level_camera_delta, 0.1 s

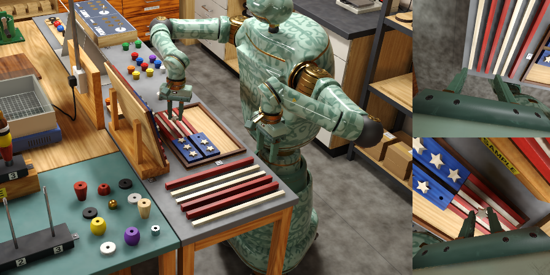R -80 1029 1602, -2 100 -10, -99 0 15, 27. L 213 939 1276, 1 100 0, -47 0 88, 60. Base. Camera 1101, 2 57 82, 100 -3 0

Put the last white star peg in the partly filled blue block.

R541501469500500500473 L500500500 B500500500
